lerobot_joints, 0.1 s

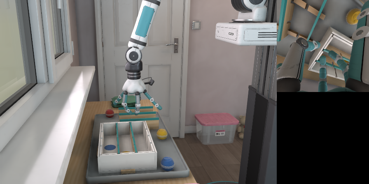R joints -8 61 99 5 20 -69, 553 74 858, -1 2 -100, 31 95 2, 32, tips 0 -24 147, 109 -35 133, 14 19 147, -14 19 146, -113 -37 129. Torso joints 877. Base. Camera 512 1178 1256, 2 -96 -27, -100 -2 -1
{"j1.pos": -7.7, "j2.pos": 61.4, "j3.pos": 99.4, "j4.pos": 4.5, "j5.pos": 19.6, "j6.pos": -68.7, "grip.pos": 20, "thumb_x.pos": 0.0, "thumb_y.pos": -24.2, "thumb_z.pos": 146.7, "index_x.pos": 109.1, "index_y.pos": -35.1, "index_z.pos": 132.7, "middle_x.pos": 13.9, "middle_y.pos": 19.3, "middle_z.pos": 146.8, "ring_x.pos": -14.0, "ring_y.pos": 19.3, "ring_z.pos": 146.4, "little_x.pos": -112.6, "little_y.pos": -36.5, "little_z.pos": 129.4, "t1.pos": 877.5, "forward.pos": 0.0, "left.pos": 0.0, "turn_left.pos": 0.0}

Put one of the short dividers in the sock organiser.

{"j1.pos": -5.7, "j2.pos": 61.0, "j3.pos": 101.4, "j4.pos": 2.4, "j5.pos": 18.0, "j6.pos": -78.2, "grip.pos": 20, "thumb_x.pos": 0.0, "thumb_y.pos": -24.8, "thumb_z.pos": 146.8, "index_x.pos": 112.8, "index_y.pos": -36.3, "index_z.pos": 129.0, "middle_x.pos": 13.8, "middle_y.pos": 19.2, "middle_z.pos": 146.8, "ring_x.pos": -14.7, "ring_y.pos": 19.4, "ring_z.pos": 146.6, "little_x.pos": -113.0, "little_y.pos": -36.6, "little_z.pos": 129.2, "t1.pos": 877.5, "forward.pos": -0.1, "left.pos": 0.0, "turn_left.pos": 0.0}
